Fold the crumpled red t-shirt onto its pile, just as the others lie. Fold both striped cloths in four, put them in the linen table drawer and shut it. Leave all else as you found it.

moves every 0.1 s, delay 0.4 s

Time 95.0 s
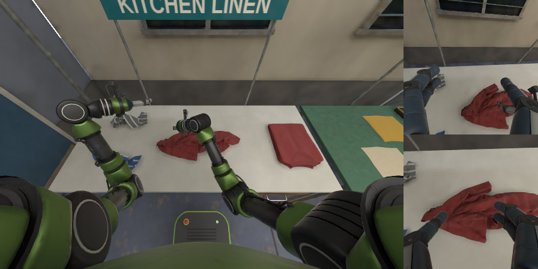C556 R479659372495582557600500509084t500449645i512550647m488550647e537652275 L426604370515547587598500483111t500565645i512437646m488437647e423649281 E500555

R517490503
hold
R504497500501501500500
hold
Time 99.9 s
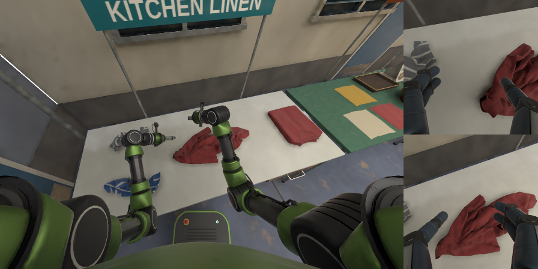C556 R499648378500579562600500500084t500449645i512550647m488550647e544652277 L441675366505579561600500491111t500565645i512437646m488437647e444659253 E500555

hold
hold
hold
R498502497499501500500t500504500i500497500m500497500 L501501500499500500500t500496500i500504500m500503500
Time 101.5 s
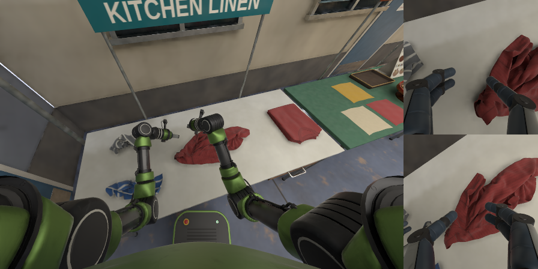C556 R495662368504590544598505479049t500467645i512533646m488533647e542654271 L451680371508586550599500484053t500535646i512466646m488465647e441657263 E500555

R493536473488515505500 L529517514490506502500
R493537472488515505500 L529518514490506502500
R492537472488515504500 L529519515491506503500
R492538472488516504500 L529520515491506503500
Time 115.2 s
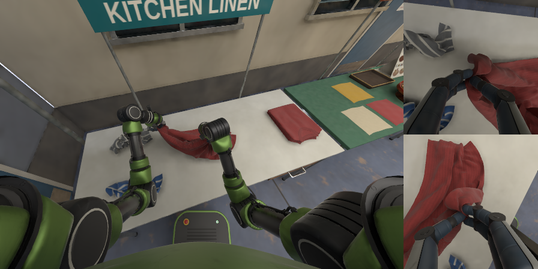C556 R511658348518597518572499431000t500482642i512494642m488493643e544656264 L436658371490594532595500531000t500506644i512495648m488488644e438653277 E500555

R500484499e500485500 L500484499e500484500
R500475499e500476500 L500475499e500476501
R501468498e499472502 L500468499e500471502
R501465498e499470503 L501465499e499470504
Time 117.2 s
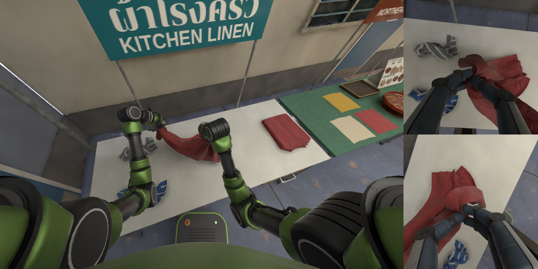C556 R511658348518597518572499431000t500482642i512494642m488493643e544657264 L436658371490594532595500531000t500506644i512495648m488488644e438653277 E500555

hold
hold
hold
R504497500501501501500 L502497498500498499500
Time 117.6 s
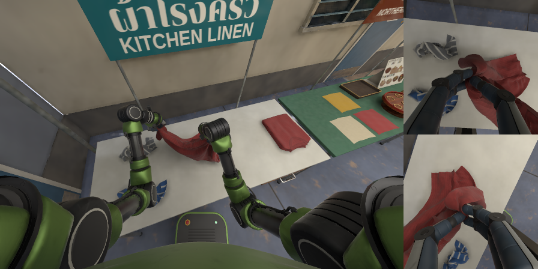C556 R511658348518597518572499431000t500482642i512494642m488493643e544656264 L436658371490594532595500531000t500506644i512495648m488488644e438653276 E500555

R508494502502502501500 L503494498501496498500
R516489505503503502500 L506489496501493497500
R523484507503504503500 L510484495501489496500
R531479510504505505500 L513478493501486494500
R536476512505506505500 L515475492502483493500
R539474514505506506500 L516473492502481492500
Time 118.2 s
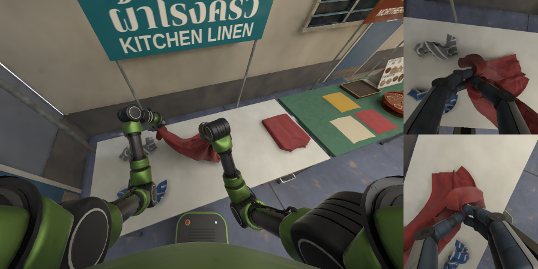C556 R512657348518597518571500430000t500482642i512494642m488493643e544657264 L436657371490594532595499532000t500506644i512495648m488488644e438653276 E500555

R540473514505506506500 L517472492502480491500
R541472515506507506500 L517472492502480491500
R541472515506507505500 L517472492502480491500
R541472515506507505500 L517472491502481492500
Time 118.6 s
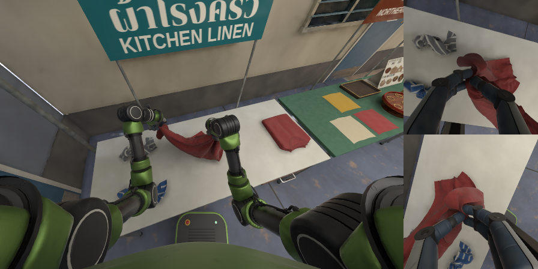C556 R520652351515597521568506427000t500482642i512494642m488493643e546656266 L439652369491594532589493545000t500506644i512495648m488488644e439653276 E500555

R540472514505507505500 L517473491502481492500
R537475513505506505500 L515474492502482492500
R533478511505506505500 L513477493501484493500
R525482508 L510482494501487494500
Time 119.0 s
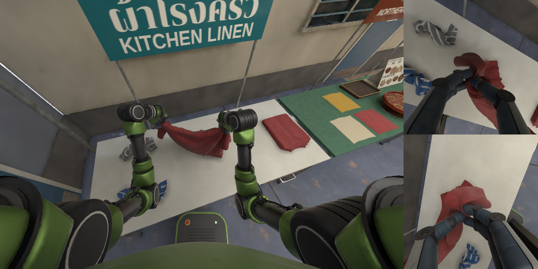C556 R532643357510596526562515423000t500482642i512494642m488493643e549655270 L444643367493594532576484563000t500506644i512495648m488488644e441653276 E500555

R518487505503503503500 L508487495501491496500
R510492503
hold
hold
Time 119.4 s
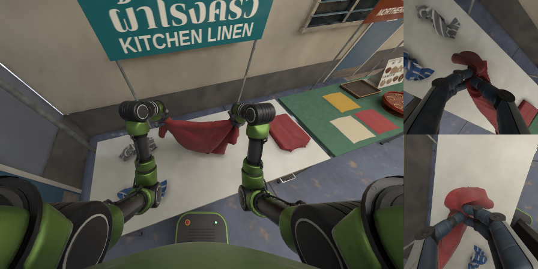C556 R544635361506595531555522420000t500482642i512494642m488493643e553654276 L449635365495594533561477576000t500506644i512495648m488488644e443653278 E500555

hold
hold
hold
B497497501
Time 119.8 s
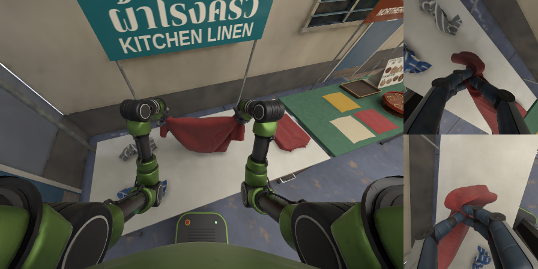C556 R548632363504594533553526419000t500482642i512494642m488493643e555653278 L451632364496594533554474580000t500506644i512495648m488488644e444653279 E500555

B492493503
B486488506
R503498495 B480483509
B474478511
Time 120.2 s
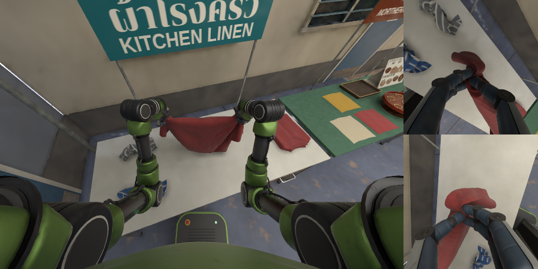C556 R549632363504594533552526419000t500482642i512494642m488493643e555653278 L451632364496594533554474580000t500506644i512495648m488488644e444653279 E500555

B469474513
B465470515
B461466517
B457463519
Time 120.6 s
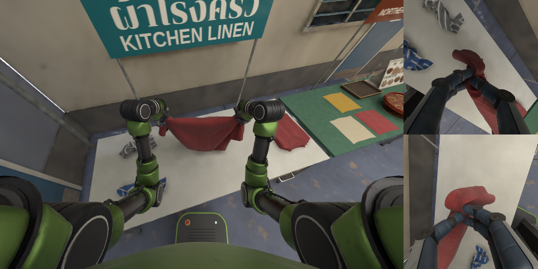C556 R549632362505594533553526419000t500482642i512494642m488493643e556653276 L451633363496594533554475580000t500506644i512495648m488488644e445652277 E500555

B453460520
B450457521
B448455522
B447454523
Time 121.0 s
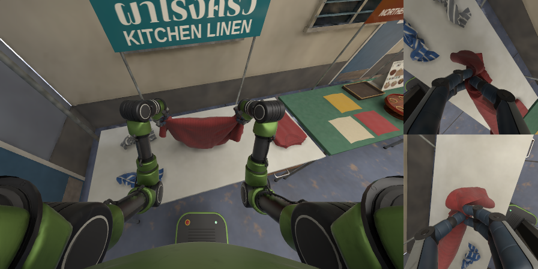C556 R549632363505594533553526419000t500482642i512494642m488493643e555653277 L451632363496594533554474580000t500506644i512495648m488489644e445653278 E500555

B446453524
B445452524
L500499500 B445452524
B446453523
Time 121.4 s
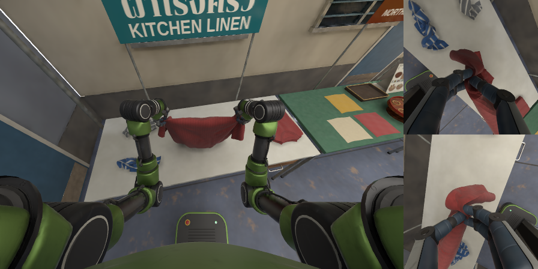C556 R549632363505594533553526419000t500482642i512494643m488493643e555653277 L451632363496594533554474580000t500506644i512495648m488488644e444653278 E500555

B447454523
B449456522
B452459521
B455462519
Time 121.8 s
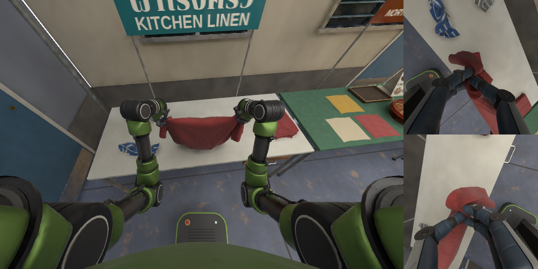C556 R549632363505594533552526419000t500482642i512494643m488493643e555653278 L451632364496594533554474580000t500506644i512495648m488488644e444653279 E500555

B459464518
B463468516
B468472514
B472477512
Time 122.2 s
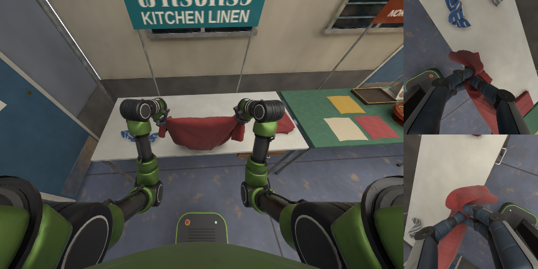C555 R548632364504594533552526419000t500482642i512494643m488493643e554653279 L451632364495594533554474580000t500506644i512495648m488488644e443652280 E500555

B478481510
B483486507
B489491504
hold
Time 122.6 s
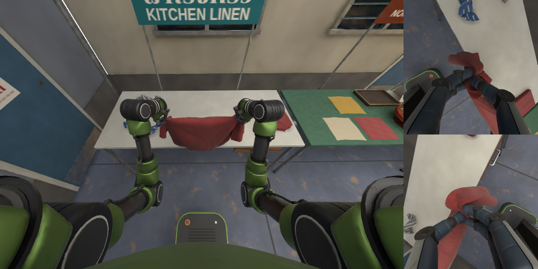C555 R548632364504594533552526419000t500482642i512494643m488493643e554653279 L451632364495594533554474580000t500506644i512495648m488488644e443652280 E500555

hold
hold
hold
hold
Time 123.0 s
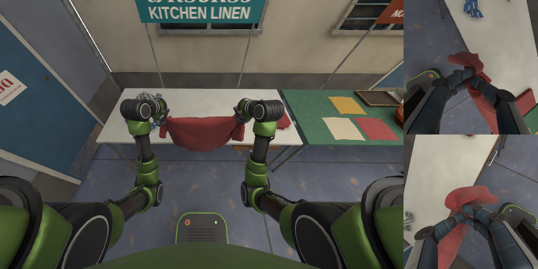C555 R548632364504594533552526419000t500482642i512494643m488493643e554653279 L451632365495594533554474580000t500506644i512495648m488488644e443652280 E500555

hold
hold
hold
hold
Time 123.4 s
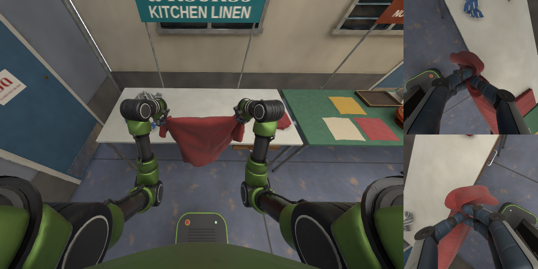C556 R549633363505594533552526419000t500482642i512494643m488493643e555653277 L451632364496594533554475580000t500506644i512495648m488488644e444652278 E500555

hold
hold
hold
hold
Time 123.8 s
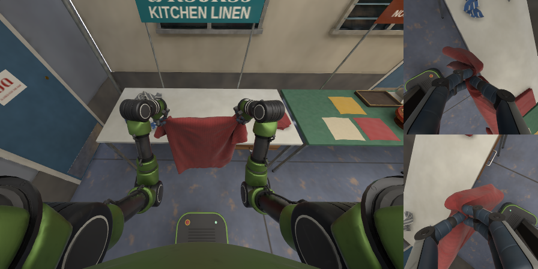C556 R549632363504594533552526419000t500482642i512494643m488493643e555653278 L451632364496594533554474580000t500506644i512495648m488488644e444653279 E500555

hold
hold
hold
hold
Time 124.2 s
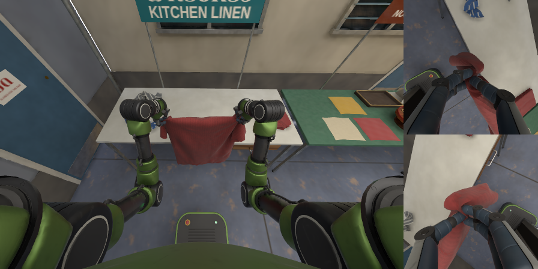C556 R549632363505594533552526419000t500482642i512494643m488493643e555653278 L451632364496594533554475580000t500506644i512495648m488488644e444652279 E500555

hold
hold
hold
hold
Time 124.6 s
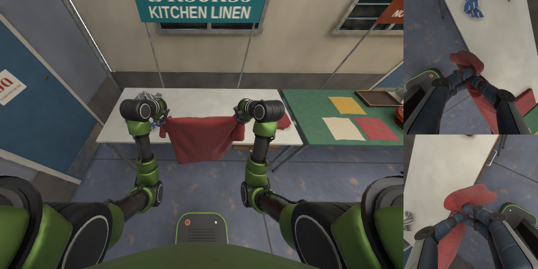C556 R549632363504594533552526419000t500482642i512494643m488493643e555653278 L451632364496594533554474580000t500506644i512495648m488488644e444652279 E500555

hold
hold
hold
hold
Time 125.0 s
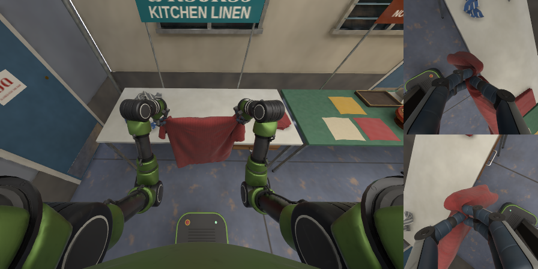C556 R549632363504594533552526419000t500482642i512494643m488493643e555653278 L451632364496594533554474580000t500506644i512495648m488488644e444652279 E500555

hold
hold
hold
hold
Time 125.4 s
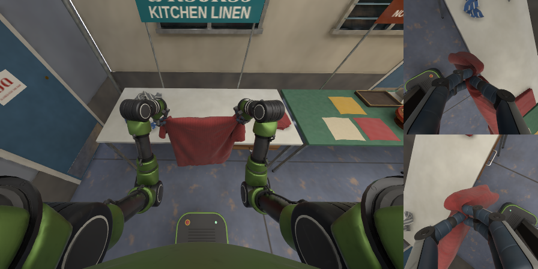C556 R549632363504594533552526419000t500482642i512494643m488493643e555653278 L451632364496594533554474580000t500506644i512495648m488488644e444652279 E500555

hold
hold
hold
hold
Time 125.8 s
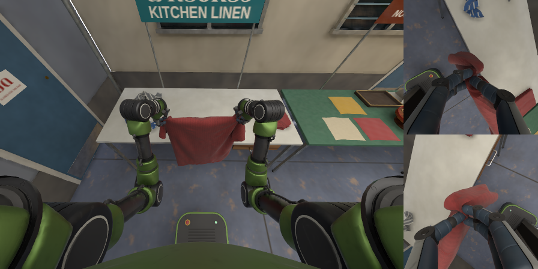C556 R549632363504594533552526419000t500482642i512494643m488493643e555653278 L451632364496594533554474580000t500506644i512495648m488488644e444652279 E500555

hold
hold
hold
hold
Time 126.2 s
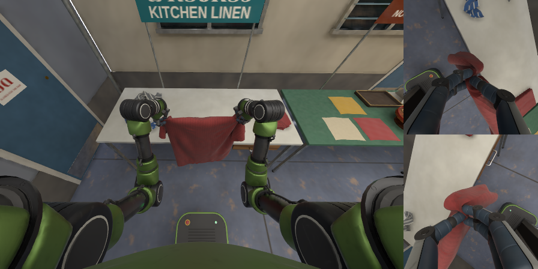C556 R549632363504594533552526419000t500482642i512494643m488493643e555653278 L451632364496594533554474580000t500506644i512495648m488488644e444652279 E500555

hold
hold
hold
hold
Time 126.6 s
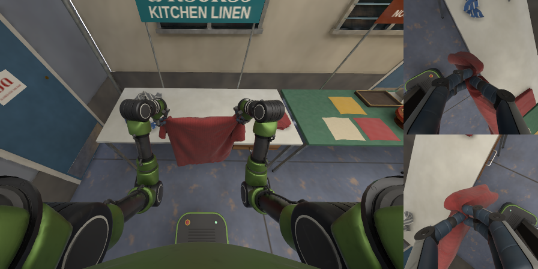C556 R549632363504594533552526419000t500482642i512494643m488493643e555653278 L451632364496594533554474580000t500506644i512495648m488488644e444652279 E500555

hold
hold
hold
hold
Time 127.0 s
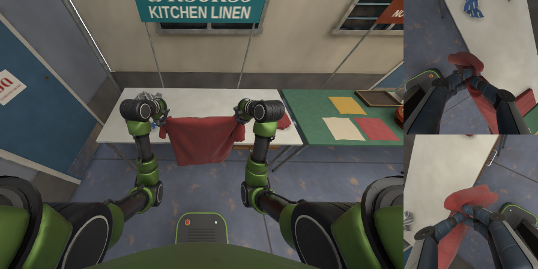C556 R549632363504594533552526419000t500482642i512494643m488493643e555653278 L451632364496594533554474580000t500506644i512495648m488488644e444652279 E500555

hold
hold
R500500499 L500500499
R500502499 L500502499
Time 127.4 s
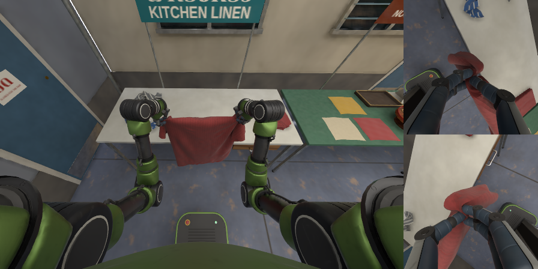C556 R549632363504594533552526419000t500482642i512494643m488493643e555653278 L451632364496594533554474580000t500506644i512495648m488488644e444652279 E500555

R500507499e500507501 L500507499e500507501
R500512498e500513502 L500512498e500513502
R500518498e500520502 L500518498e500520502
R500523499e500524501 L500523499e500524501
R500529499e500527499 L500529499e500527499
R500534499e500530496 L500534499e500530496
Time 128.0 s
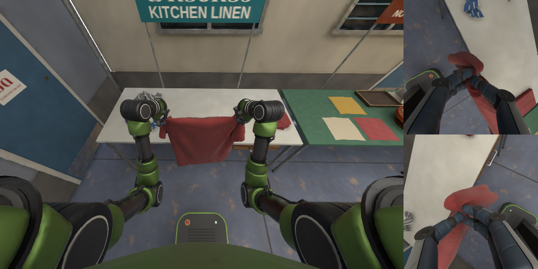C556 R549633363504594533552526419000t500482642i512494643m488493643e555653277 L451633364496594533554474580000t500506644i512495648m488488644e444653278 E500555

R500532499e500530497 L500532498e500530497
R500529499e500529499 L500530498e500529499
R500527499e500528501 L500527499e500528501
R500528499e500528501 L500527499e500528501
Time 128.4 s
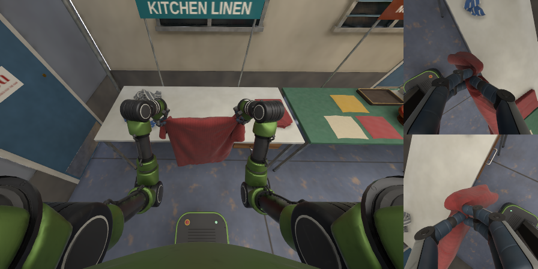C556 R549633363504594533552526419000t500482642i512494643m488493643e555653277 L451633364496594533554474580000t500506644i512495648m488488644e444653278 E500555

R500528499e500528500 L500528499e500528501
R500527498e500528501 L500527499e500528501
R500528498e500528500 L499528499e500528500
R500527498e500528501 L499527499e500528501
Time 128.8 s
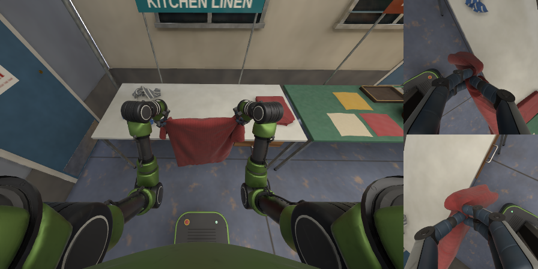C556 R549634363504594533552526419000t500482642i512494643m488493643e555653277 L451634364496594533554475580000t500506644i512495648m488488644e444653277 E500555

R500526499e500528502 L499526499e500528502
R500527499e500528502 L500527498e500528501
R500527499e500528502 L500527499e500528502
R500528499e500529501 L500528499e500529501
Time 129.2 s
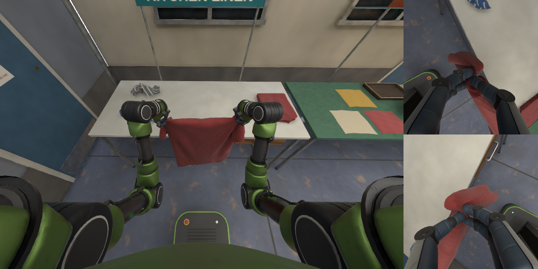C556 R549634363504594533552526419000t500482642i512494643m488493643e555653276 L451634364496594533554475580000t500506644i512495648m488488644e444653277 E500555

R500529499e500529500 L500529499e500529501
R500529499e500529500 L500529498e500529500
R501527499e500528501 L500527498e500528501
R501527499e500528501 L500526499e500528501
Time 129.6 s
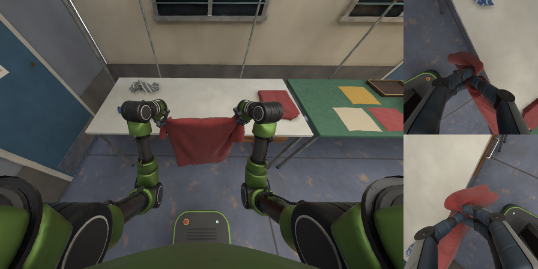C556 R548634363504594533552526419000t500482642i512494643m488493643e555653276 L451634364496594533554474580000t500506644i512495648m488488644e444653277 E500555

R500526499e500527502 L500526499e500527502
R500527499e500528501 L500527499e500528501
R500527498e500528501 L500528499e500528501
R500528498e500529500 L500528499e500528501
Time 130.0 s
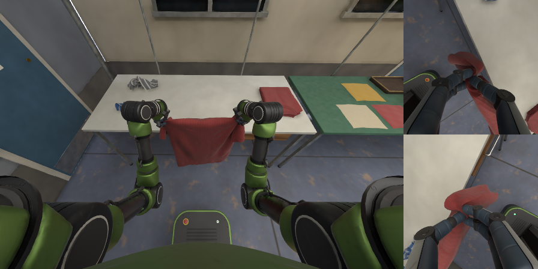C556 R548634363504594533552526419000t500482642i512494643m488493643e555653276 L451634364496594533554475580000t500506644i512495648m488488644e444653277 E500555

R500527498e500528501 L500527499e500528501
R500527499e500528501 L500527499e500528501
R500525499e500527503 L500525499e500527503
R500522499e500526506 L500522499e500526505
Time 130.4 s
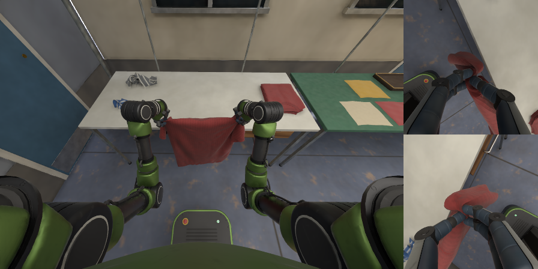C556 R549634363504594533552526419000t500482642i512494643m488493643e555653277 L451634364496594533554474580000t500506644i512495648m488488644e444653277 E500555

R500517499e500521506 L500516498e500521506
R500510499e500514505 L500510498e500514504
hold
L500502499
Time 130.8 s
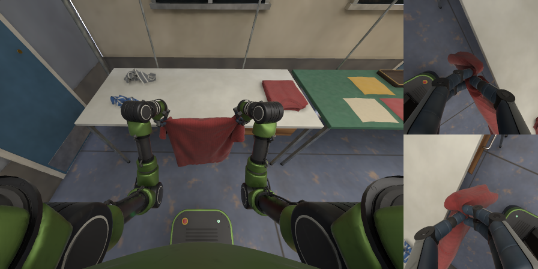C556 R549634363504594533552526419000t500482642i512494643m488493643e555653277 L451634364496594533554474580000t500506644i512495648m488488644e444653278 E500555

hold
hold
hold
hold
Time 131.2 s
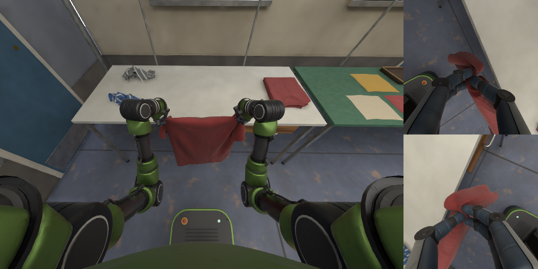C556 R549632363504594533552526419000t500482642i512494643m488493643e555653278 L451632364496594533554474580000t500506644i512495648m488488644e444652279 E500555

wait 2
R500501503 L500501502
R500503508 L499503507
R501506516 L499506516
R501509524 L499508524
R501511533 L500511533
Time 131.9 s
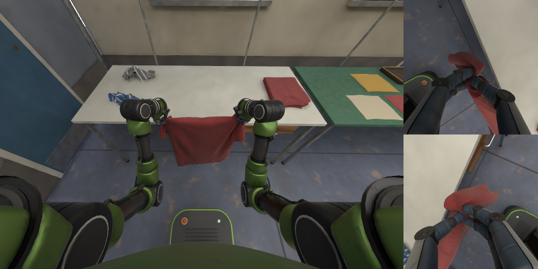C556 R549632363504594533552526419000t500482642i512494643m488493643e555653278 L451632364496594533554474580000t500506644i512495648m488488644e444652279 E500555

R501514539 L500513539
R501515542 L500515542t500486493i500518492m500503499
R501516544 L500516544t500483491i500521490m500506498
R500516544 L499516544t500480488i500523487m500508496
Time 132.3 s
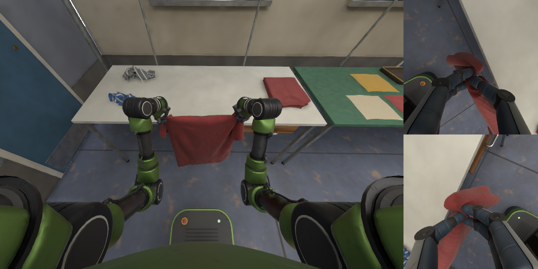C556 R549634369504594533552526419000t500482642i512494643m488493643e555652280 L451634370496594533554475580000t500506644i512495648m488488644e444652281 E500555

R500515545 L499516544t500477486i500526486m500510496
R500515544 L499516544t500474483i500528484m500512494
R501515545 L499516544t500472481i500530482m500514493
R501516544 L500515545
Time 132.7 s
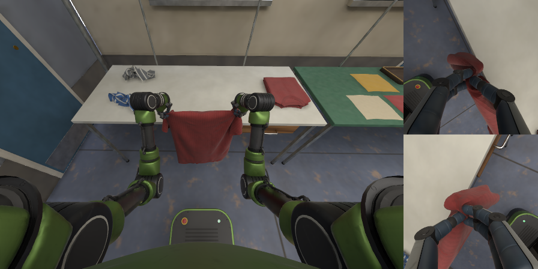C556 R549640382504595532552525419000t500482642i512494643m488493643e555650285 L451639383496595532554475580000t500505644i512495648m488489644e444649286 E500555

R501516544 L500516544
R501516544 L500516544
R501515545 L499516544
R501515545 L499515545
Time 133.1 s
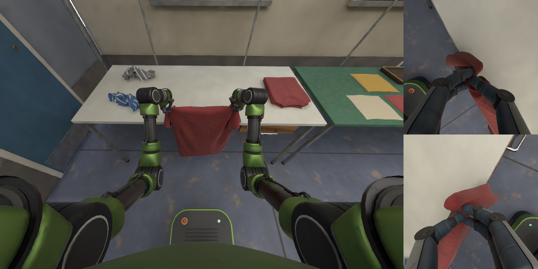C556 R549645397504595532553525419000t500482642i512494643m488493643e555646292 L451645397496595532554475581000t500505644i512495648m488491643e444645292 E500555

R501515545 L499515545
R501515544500500500500 L499515544
R501515544 L499515543
R501514540 L499514540
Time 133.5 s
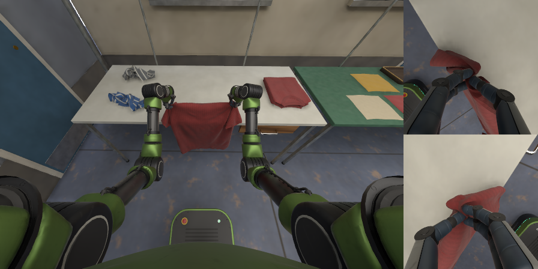C556 R549650411504595532552525419000t500482642i512494643m488493643e555640299 L451650411496595532554475580000t500504643i512495648m488491643e444640300 E500555

R501512535 L499512536500499500500
R500509527 L499509527
R500505519 L500505519
R500503511 L500503510
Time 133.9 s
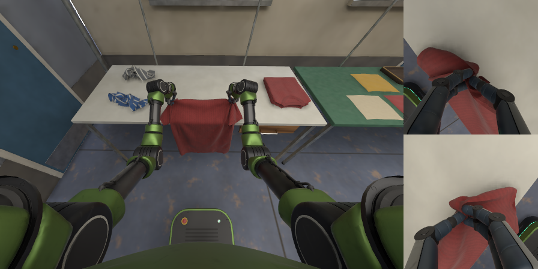C556 R549655425504595532552525419000t500482642i512493642m488493643e555632309 L451655426496595532554475581000t500504643i512495648m488491643e444632309 E500555

Lt500475484i500529483m500512495
L500499501t500480488i500524487m500507497
Lt500485492i500520490m500503499
Lt500488495i500517492m500501500
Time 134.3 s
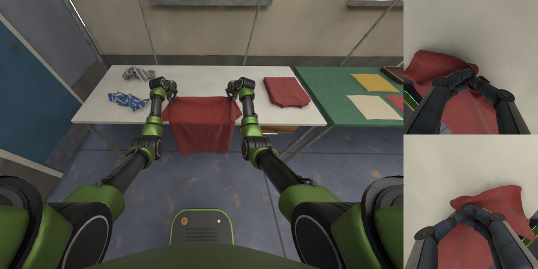C556 R550659434504595532552525419000t500482642i512493642m488493643e555624315 L451659434495595531553476581000t500504643i512495648m488490643e444624316 E500555

Lm500501500
Lt500488494
Lt500488494i500518491
L499499499
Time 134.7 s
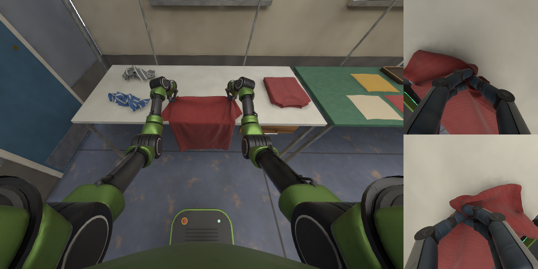C556 R550659435504595532552525419000t500482642i512493642m488493643e555623317 L451659435495595532553475581000t500504643i512495649m488490643e444623317 E500555

hold
hold
hold
hold
